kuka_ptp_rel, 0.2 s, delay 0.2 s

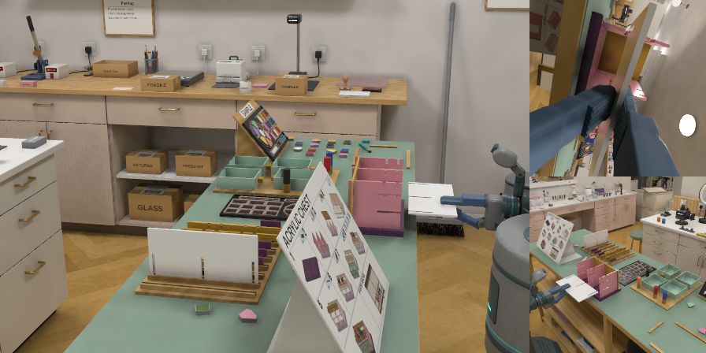R joints 88 64 126 85 90 -101, 291 -324 927, 99 13 1, -1 1 100, 4. Torso joints 235. Base. Camera 203 1395 1522, 30 -91 -30, -95 -31 -1

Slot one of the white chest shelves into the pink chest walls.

PTP_REL {A1 -0.16, A2 -0.06, A3 0.04, A4 0.16, A5 0.03, A6 0.02}
GRIP(0.0)
